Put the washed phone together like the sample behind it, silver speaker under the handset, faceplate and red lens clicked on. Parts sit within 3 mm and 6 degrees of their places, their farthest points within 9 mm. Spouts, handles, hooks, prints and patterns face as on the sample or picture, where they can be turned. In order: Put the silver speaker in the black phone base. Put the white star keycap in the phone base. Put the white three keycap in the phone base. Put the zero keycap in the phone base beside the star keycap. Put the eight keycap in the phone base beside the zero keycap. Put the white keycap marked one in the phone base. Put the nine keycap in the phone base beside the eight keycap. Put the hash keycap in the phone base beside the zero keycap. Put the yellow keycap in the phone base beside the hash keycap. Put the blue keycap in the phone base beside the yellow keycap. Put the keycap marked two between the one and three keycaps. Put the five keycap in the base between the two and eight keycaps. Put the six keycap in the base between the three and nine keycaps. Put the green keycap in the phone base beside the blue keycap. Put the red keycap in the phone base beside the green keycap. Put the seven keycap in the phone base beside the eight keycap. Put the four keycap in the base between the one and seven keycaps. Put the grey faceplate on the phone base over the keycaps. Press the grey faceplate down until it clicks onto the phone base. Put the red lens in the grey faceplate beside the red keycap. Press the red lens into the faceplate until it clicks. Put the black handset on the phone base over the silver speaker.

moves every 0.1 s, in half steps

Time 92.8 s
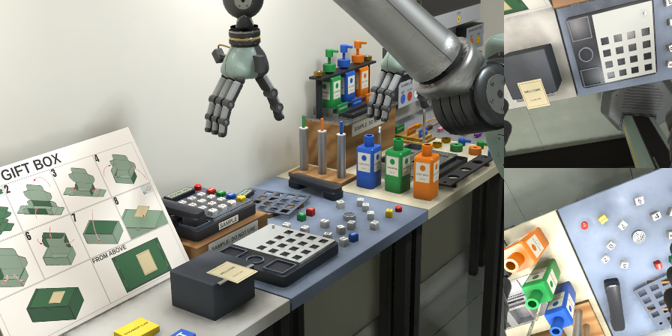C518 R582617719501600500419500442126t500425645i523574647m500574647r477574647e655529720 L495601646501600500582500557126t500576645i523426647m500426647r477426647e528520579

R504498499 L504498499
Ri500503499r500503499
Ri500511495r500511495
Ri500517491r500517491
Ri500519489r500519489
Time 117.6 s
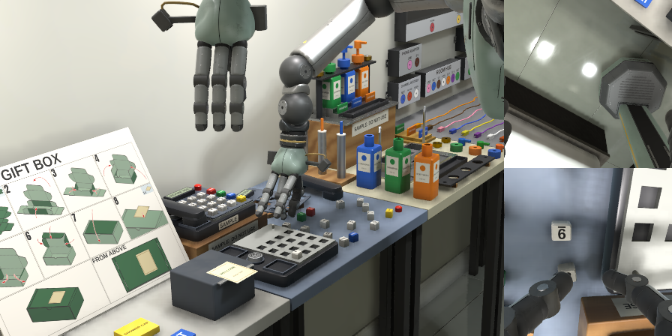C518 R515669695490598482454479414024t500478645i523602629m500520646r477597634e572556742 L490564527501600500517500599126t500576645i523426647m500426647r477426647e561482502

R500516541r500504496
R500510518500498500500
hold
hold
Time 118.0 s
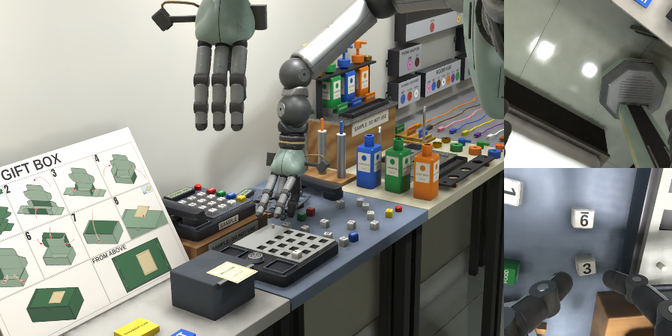C518 R514671698490598481456479413024t500478645i523602629m500520646r477597634e574557743 L490564527501600500517500599126t500576645i523426647m500426647r477426647e561482502

Rr500504497
hold
hold
Rr500504496
R501498498
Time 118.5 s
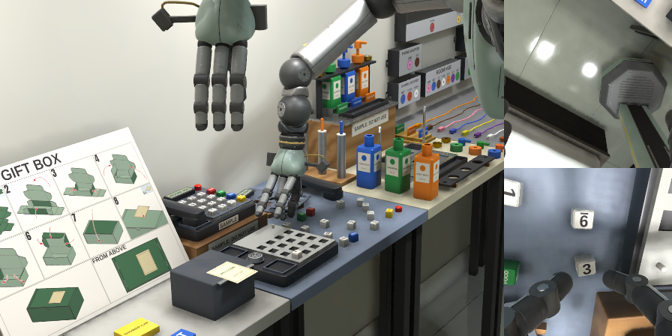C518 R514671698490598481455479413024t500478645i523602629m500520646r477600632e574557743 L490564527501600500517500599126t500576645i523426647m500426647r477426647e561482502

Rr500504497
hold
hold
R501510498r500501499
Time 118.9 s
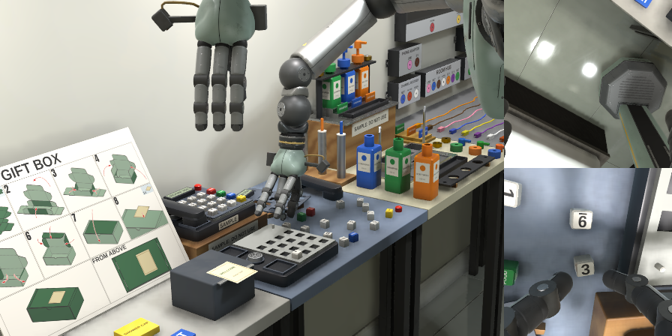C518 R514671698490598481455479413024t500478645i523602629m500520646r477602630e574557743 L490564527501600500517500599126t500576645i523426647m500426647r477426647e561482502

R501522496500502500500
R501522498
R500516500t500501500m500499500
R502510500t500505500m500496500
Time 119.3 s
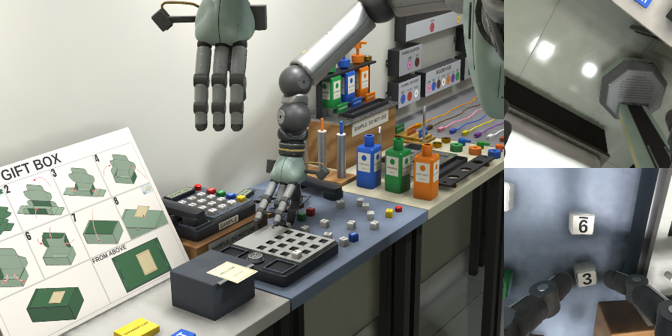C518 R514676698490598481455479413024t500478645i523602629m500520646r477602629e572560742 L490564527501600500517500599126t500576645i523426647m500426647r477426647e561482502

R502504500
Rm500496500
Rt500505500m500496500
Rt500505500m500496500
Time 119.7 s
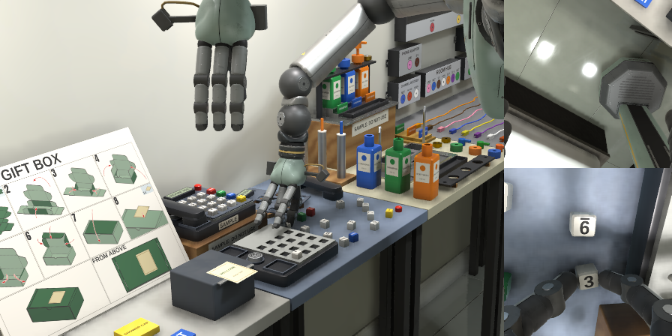C518 R514676698490598481455479413016t500483645i523602629m500516646r477602629e572560742 L490564527501600500517500599126t500576645i523426647m500426647r477426647e561482502

R502496500t500500501m500499500
R501480498500494500500t500501499i500499502m500496498r500498502
R501462494500482500500i500497503r500495504
R498456484500452500500t500504498i500496504m500494498
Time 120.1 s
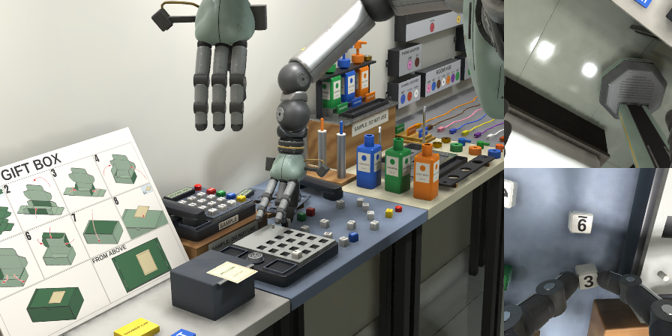C518 R514672697492598481460479411014t500483645i523602630m500515646r477601631e572558742 L490564527501600500517500599126t500576645i523426647m500426647r477426647e561482502

R496460476500422500500i500494505m500495499e460468479
R493468469500408500500t500504499i500495504r500496503e445466466
R492478467502408500500i500497502r500496503e436472456
R494484466502406500500i500497502e439478451
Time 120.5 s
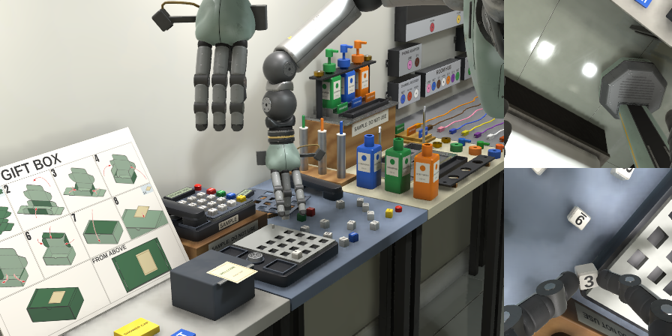C518 R513666691505598480522479405013t500484645i523596635m500515647r477596635e562551736 L490564527501600500517500599126t500576645i523426647m500426647r477426647e561482502

R494486468500406500500e440478447
R494490468500408500500e440478440
R494490468500408500500e444486439
R494492466500406500500e448496438
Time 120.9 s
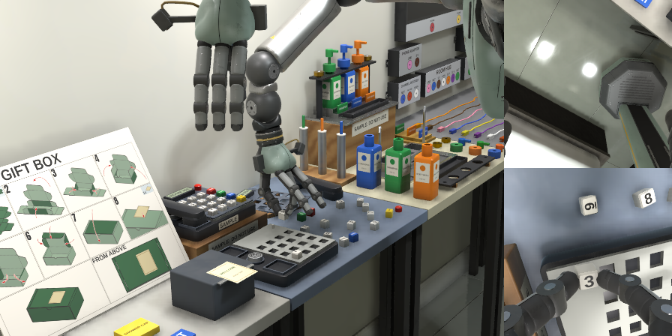C518 R511663684517598487578479442013t500484645i523594636m500515647r477594636e550547725 L490564527501600500517500599126t500576645i523426647m500426647r477426647e561482502

R496494466502404500500e454496435
R496494466500406500500e459500440
R496496468500406500500
R496498468500406502500e467502446
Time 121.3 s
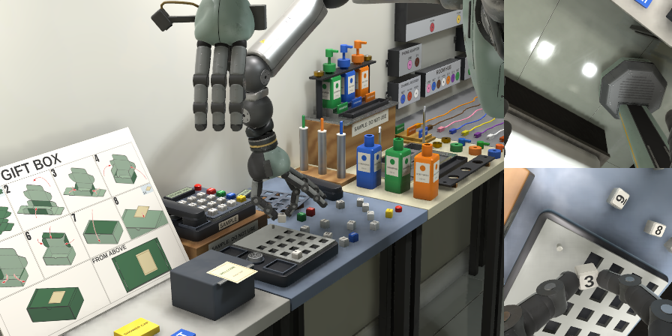C518 R510663677521598501597479507013t500484645i523594636m500515647r477594636e541546712 L490564527501600500517500599126t500576645i523426647m500426647r477426647e561482502

R498500467500406502500
R499502469500412500500
R498504474500420500500e479496456
R500508482500440500500e490514476
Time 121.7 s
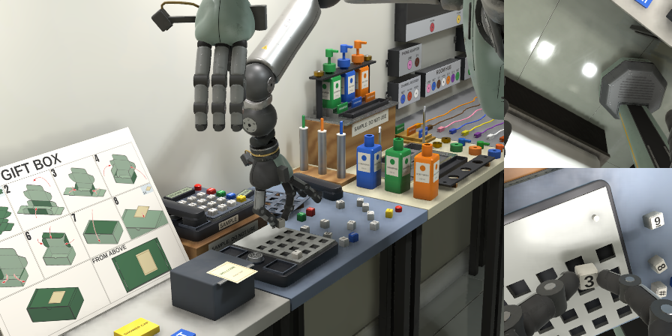C518 R509663671516598513577479561013t500484645i523594636m500515647r477594636e536544702 L490564527501600500517500599126t500576645i523426647m500426647r477426647e562482502

R502508489500464500500
R501504496500484502500
R502500500
hold
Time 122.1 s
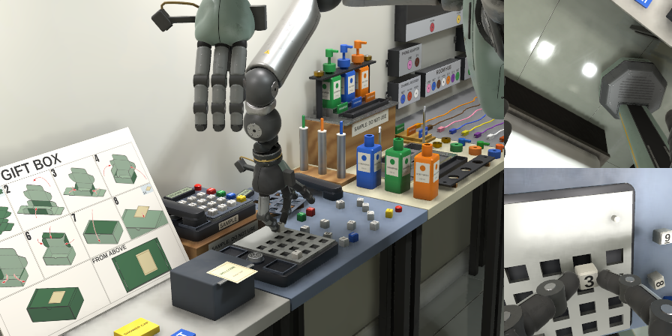C518 R509664669512598517560479577013t500484645i523594636m500515647r477594636e536546700 L490564527501600500517500599126t500576645i523426647m500426647r477426647e561482502

R502498501498500500500
hold
R502498501500500500500
R502500501
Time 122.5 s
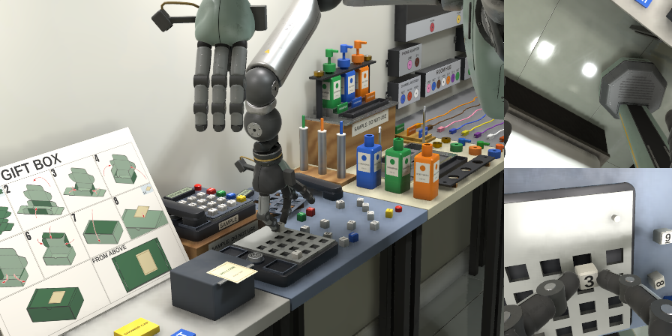C518 R509664669512598516560479578013t500484645i523594636m500515647r477594636e536546701 L490564527501600500517500599126t500576645i523426647m500426647r477426647e561482502

R500508502503500495500
R500516502504498493500
R500516502
R502514501
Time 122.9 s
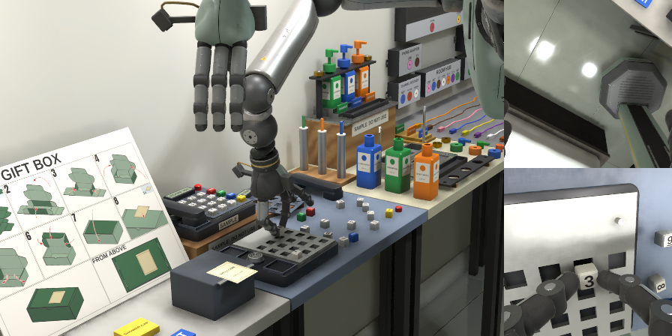C518 R508667669516597519558476578013t500484645i523594636m500515647r477594636e535548697 L490564527501600500517499599126t500576645i523426647m500426647r477426647e561482502

R502510501
R502506501
R502502501
hold
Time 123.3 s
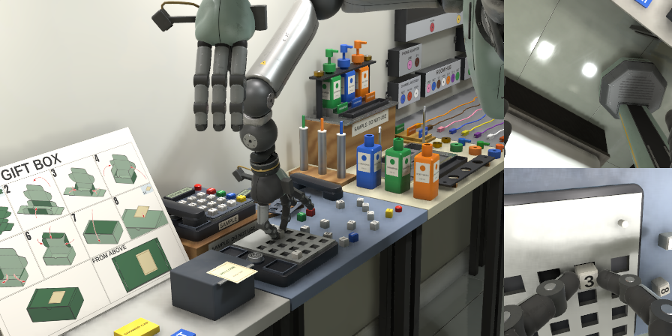C518 R509669669516597519558476578013t500484645i523594636m500515647r477594636e535549696 L490564527501600500517500599126t500576645i523426647m500426647r477426647e561482502

hold
R502500501t500502500i500499501m500496499
Rt500501500i500499500m500499500
R502500501t500499500i500500499m500501500
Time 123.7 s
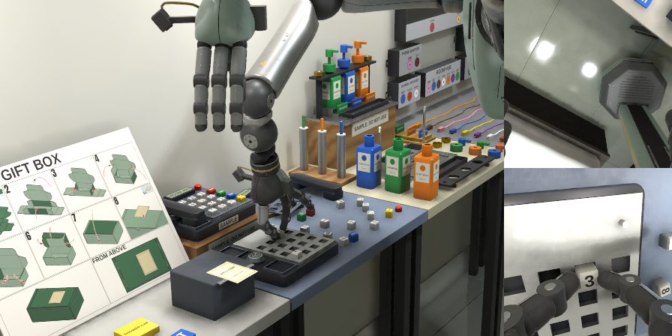C518 R508669669515597519558476578014t500484645i523593637m500516647r477594636e535550696 L490564527501600500517499599126t500576645i523426647m500426647r477426647e561482502

Ri500501499
Rt500498500m500501500
R502498501i500501500
R505480505t500495500m500503499
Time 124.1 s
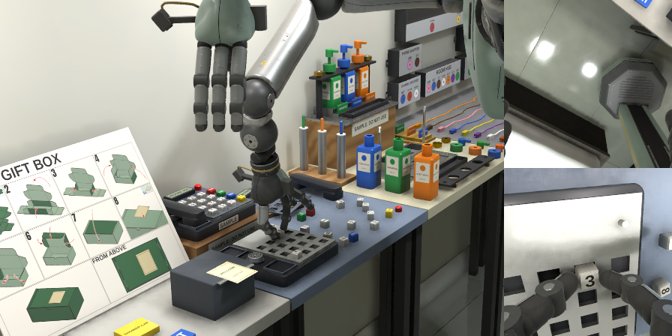C518 R509669669515597519558476578016t500483645i523595635m500517647r477594636e535550696 L490564527501600500517500599126t500576645i523426647m500426647r477426647e561482502

R511460512500506500500t500495500
R538448538499522502500t500497500i500502498r500503498
R568448568497536503500i500505496m500501500r500506496
R582460585495544505500i500506495r500507495
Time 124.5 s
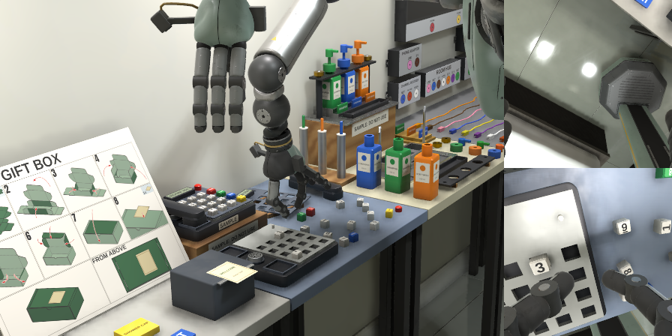C518 R518658679516598514573478565023t500479645i523597633m500519646r477598633e541543711 L490564527501600500517499599126t500576645i523426647m500426647r477426647e561482502

R587478590495548505500i500506496r500505496
R589490588495548505500i500504497r500503497
R588496586498548507500e610514607
R591502589498550507500r500502498
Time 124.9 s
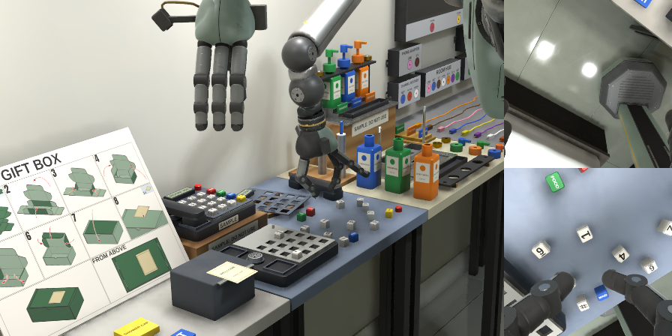C518 R537656698515599505592484535023t500479645i523603629m500519646r477599632e562542737 L490564527501600500517499599126t500576645i523426647m500426647r477426647e561482502

R589510590498550507500
R589518590499548506500r500503498e640528567
R586526586499546506500r500504496e635528550
R578540578501542506500r500502498e612522531
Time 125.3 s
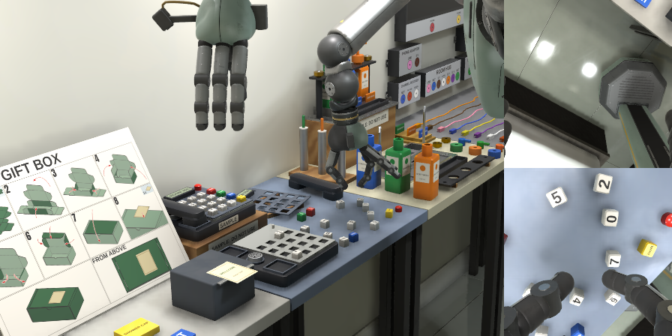C518 R554660715511599500599489504023t500479645i523602629m500519646r477601630e593547753 L490564527501600500517500599126t500576645i523426647m500426647r477426647e561482502

R564552563501536504500e587520518
R540548538500522502500e547520507
R518536516500508502500e510514500
R505518503
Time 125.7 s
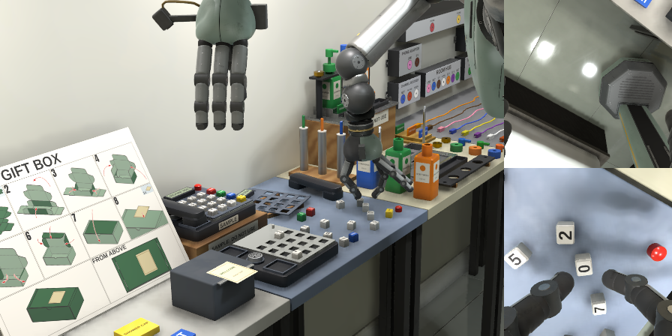C518 R563671724509600498599491486023t500479645i523602629m500519646r477602629e605551755 L490564527501600500517500599126t500576645i523426647m500426647r477426647e561482502

R502506500
hold
hold
R500510500
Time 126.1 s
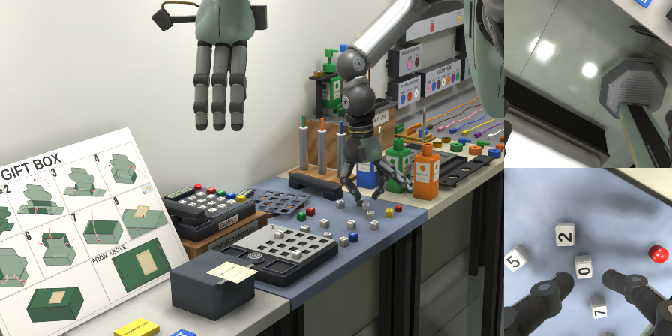C518 R563671724508600498599491486023t500479645i523602629m500519646r477602629e605551755 L490564527501600500517500599126t500576645i523426647m500426647r477426647e561482502

R498522499500498500500
R500522498
R500516498t500502500m500499500
R502508500t500505500m500496500
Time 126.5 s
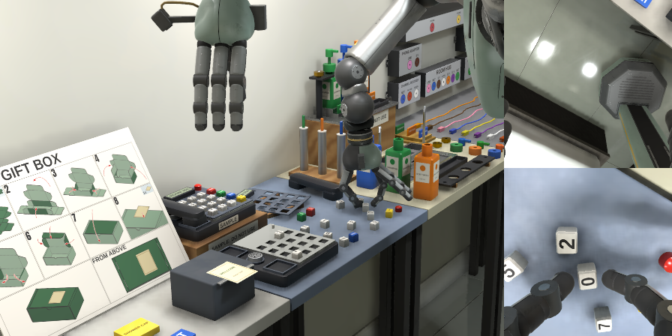C518 R563676724509600499599491487022t500480645i523602629m500519646r477602629e602553754 L490564527501600500517500599126t500576645i523426647m500426647r477426647e561482502

R502504500
Rt500505500m500496500
Rt500505500m500495500
Rt500505500
R501496498t500501499m500497499
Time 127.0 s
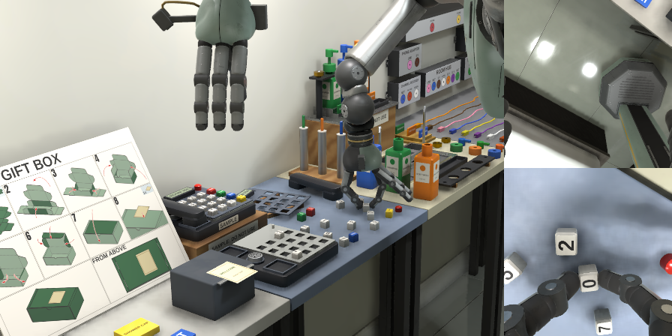C518 R563677724509600498599491487013t500485645i523602629m500515647r477602629e602553754 L490564527501600500517500599126t500576645i523426647m500426647r477426647e561482502

R498480492t500502499i500498502m500496498r500496503
R491462481500504500500i500497503r500494505
R473454449500510500500t500504499i500496503m500495498r500494505
R457456414500518500500i500497503r500495504
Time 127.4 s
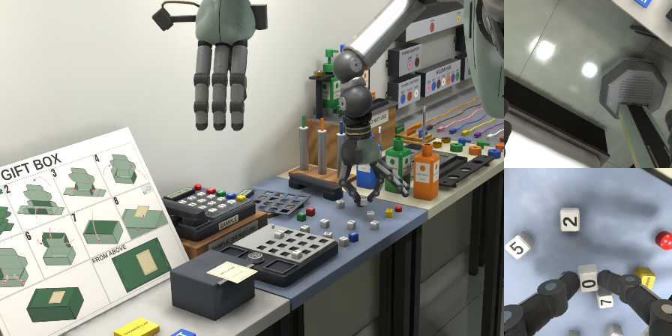C518 R561671721509600498598491485013t500484645i523600631m500515646r477599632e601552754 L490564527501600500517500599126t500576645i523426647m500426647r477426647e561482502

R444464394500520500500e406500475
R441476391500522500500i500496503r500497502
R439482391500522500500i500497502
R442486388500522500500
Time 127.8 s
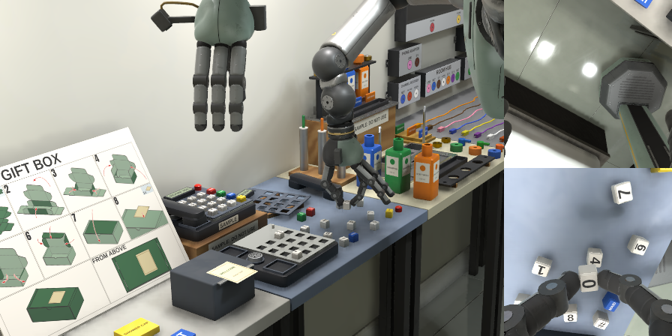C518 R547664696508600497594492468012t500485645i523596635m500515646r477594636e580553747 L490564527501600500517500599126t500576645i523426647m500426647r477426647e561482502

R443490390500522500500i500498502r500499501
R443492392500522500500e401512429
R443494390498522500500
R441498391498522500500i500502498m500495499
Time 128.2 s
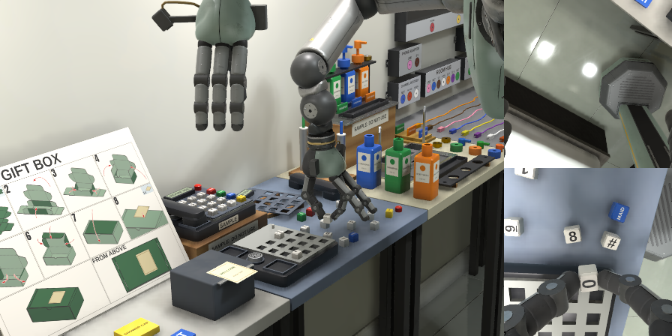C518 R534663672507600496588492453012t500485645i523594636m500515646r477593637e558556732 L490564527501600500517500599126t500576645i523426647m500426647r477426647e561482502

R446502396500522500500
R451504407500520500500
R463506433500514500500
R480506461498508500500
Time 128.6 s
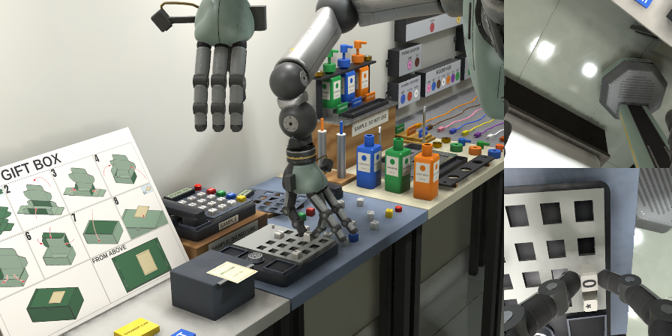C518 R523664652508600495580491441012t500485645i523593637m500515647r477593637e546561715 L490564527501600500517500599126t500576645i523426647m500426647r477426647e561482502

R494504483499504502500
hold
hold
hold
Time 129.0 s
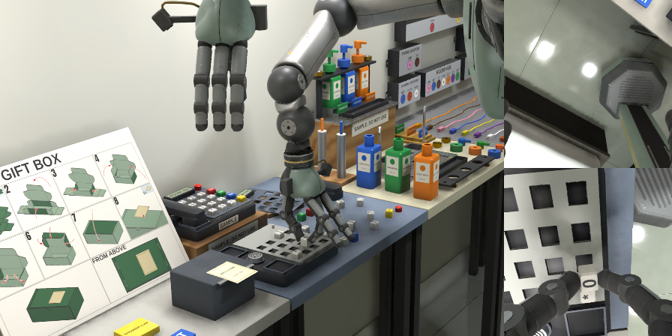C518 R522665650507600495579491440012t500485645i523593637m500515647r477593637e545562714 L490564527501600500517500599126t500576645i523426647m500426647r477426647e561482502

hold
hold
hold
R501498504
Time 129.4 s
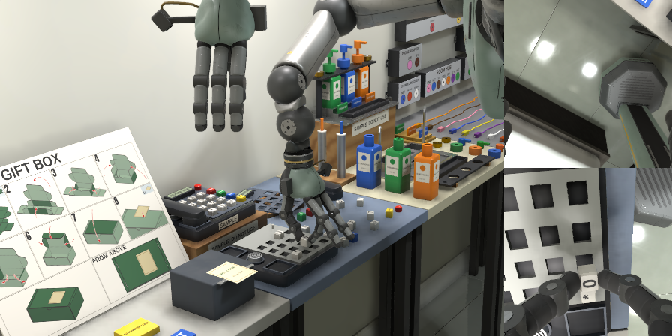C518 R522665650507600495579491440012t500485645i523593637m500515647r477593637e545562714 L490564527501600500517499599126t500576645i523426647m500426647r477426647e561482502

hold
hold
hold
R502510501500500498500
R503518503497500497500
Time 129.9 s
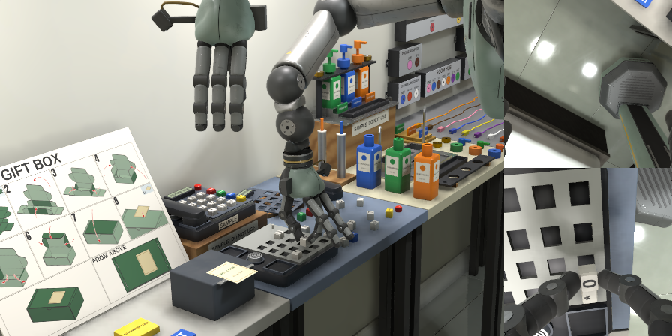C518 R522665650507600495579491440012t500485645i523593637m500515647r477593637e545562714 L490564527501600500517500599126t500576645i523426647m500426647r477426647e561482502

R503520503
R503514503
R502510501
R502506501
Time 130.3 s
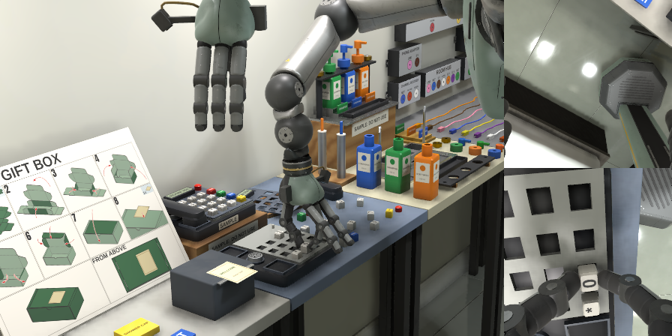C518 R522669650508599493579489440012t500485645i523593637m500515647r477593637e545564713 L490564527501600500517500599126t500576645i523426647m500426647r477426647e561482502

hold
hold
hold
R502500500t500502499i500502498m500497499
Rt500499500i500501500m500499500
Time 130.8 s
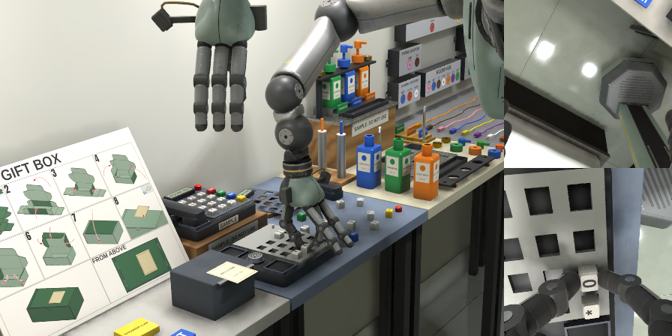C518 R522670650508599494579490440012t500485645i523592638m500515647r477593637e545565713 L490564527501600500517500599126t500576645i523426647m500426647r477426647e561482502

R502500501m500501500
Rt500499500m500501500
Rt500498500i500501500m500501500
R502498501i500498501m500501500e495492495
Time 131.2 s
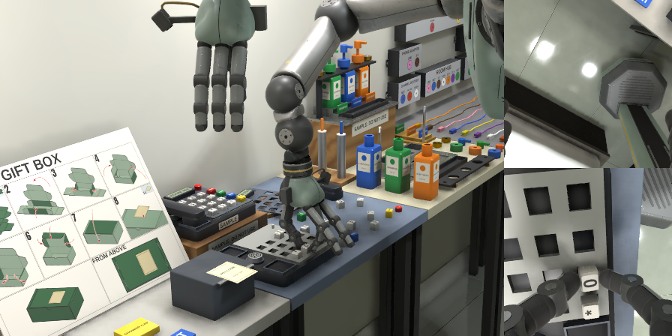C518 R522670650508599494579490440015t500484645i523594637m500517647r477593637e545565713 L490564527501600500517500599126t500576645i523426647m500426647r477426647e561482502

R504486507t500495500i500498501m500503499
R508472517500496500500t500497500i500501500m500501499r500501500
R521472546500490498500t500495500i500506496m500504500r500505496
R537482576498484499500i500511492m500502500r500507495
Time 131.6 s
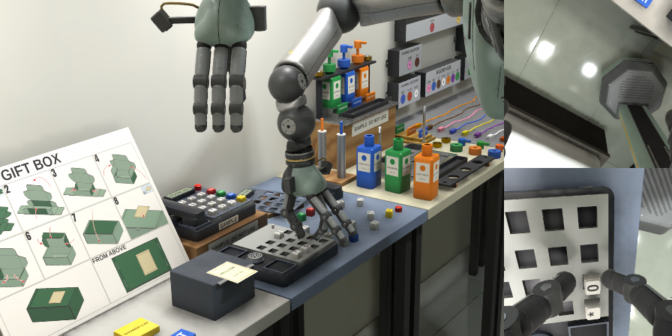C518 R525665657509599494582489444022t500480645i523593637m500519647r477595635e547561718 L490564526501600500517499599126t500576645i523426647m500426647r477426647e561482502

R543496593498480499500i500510492r500507494
R542510591500478498500i500506495
R539518585499480496500i500504496r500503497
R537524576499484496500i500503497r500502498
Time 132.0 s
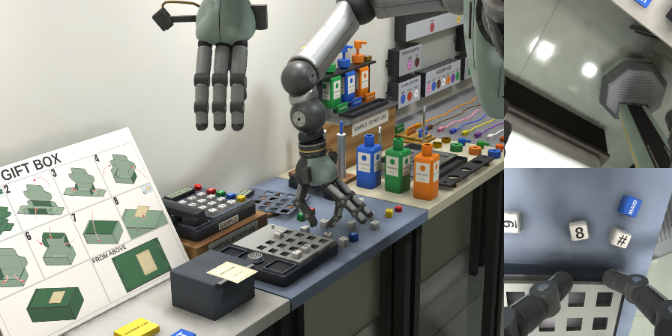C518 R533667674512599494589487456024t500478645i523599632m500520647r477601630e559558732 L490564527501600500517500599126t500576645i523426647m500426647r477426647e561482502

R525524552500488498500i500504496
R515520529i500503498
R507508511
R503502503i500504496
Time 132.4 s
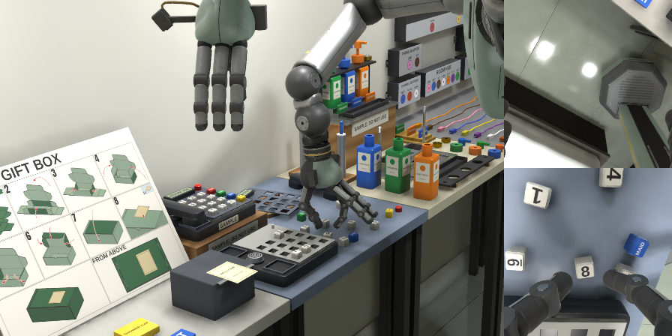C518 R536671682513599494591486461024t500478645i523600631m500520647r477602629e563559736 L490564527501600500517500599126t500576645i523426647m500426647r477426647e561482502

hold
Ri500502498
hold
hold
R501510498500498500500
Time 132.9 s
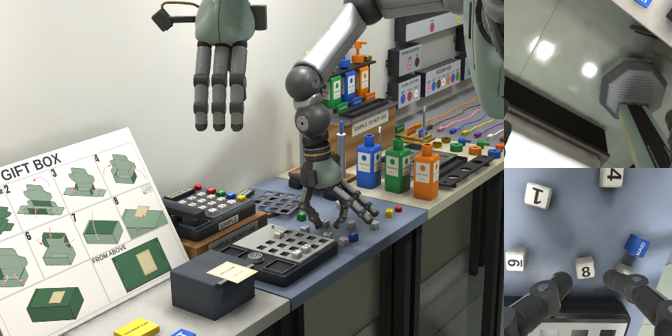C518 R536671682513599494591486461024t500478645i523603629m500520647r477602629e563559736 L490564527501600500517500599126t500576645i523426647m500426647r477426647e561482502

R501522498e489510488
R501524498e489510488
R502518500t500502500m500498500e494508493
R502510500t500505500m500495500
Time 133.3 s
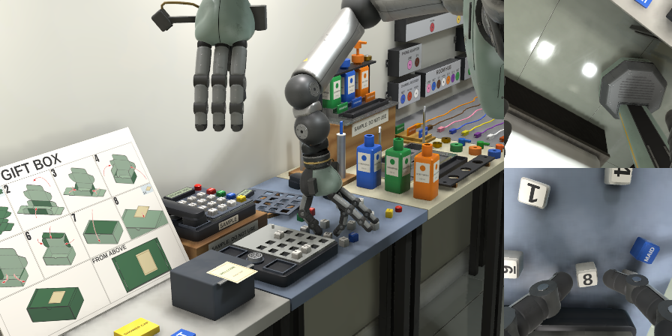C518 R536676681513599495591486461024t500478645i523603629m500520647r477602629e562561734 L490564527501600500517500599126t500576645i523426647m500426647r477426647e561482502

R502504500
Rt500505500m500495500
R502500501t500505500m500495500
Rt500501500m500499500
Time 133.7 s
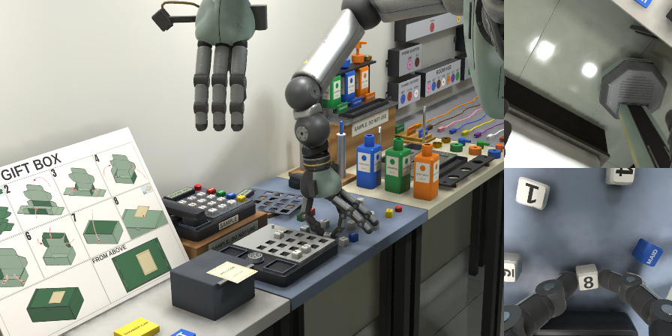C518 R536677681513599494591486461015t500483645i523603629m500516647r477602629e562562734 L490564527501600500517500599126t500576645i523426647m500426647r477426647e561482502

R502496500t500502499i500497502m500495498r500498502
R502480500500498500500i500495504r500496504
R497460495500490502500t500504499i500495504m500494498r500495504
R484444475500466502500r500494505
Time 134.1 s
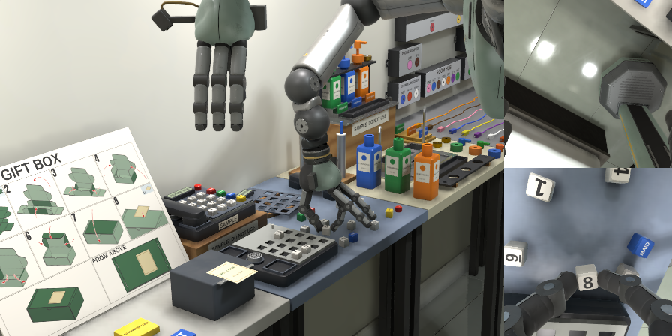C518 R535672681513599495592486464014t500483645i523599632m500515647r477599632e562560734 L490564527501600500517500599126t500576645i523426647m500426647r477426647e561482502

R471440456500440500500i500497503r500497502
R459454442500424500500i500497503r500496503
R456474437502418500500i500496503e425478419
R456488437502416500500e430480414
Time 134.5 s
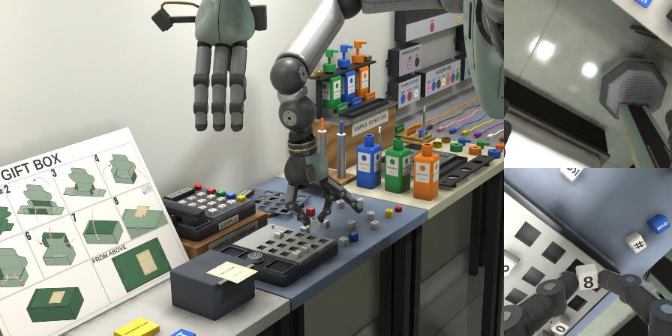C518 R526663668513599503596486524014t500483645i523595636m500515647r477594636e549554722 L490564527501600500517500599126t500576645i523426647m500426647r477426647e561482502

R456494438500416500500e437486410
R462500443500420500500e449488416
R467504448500426500500
R477508462500446500500
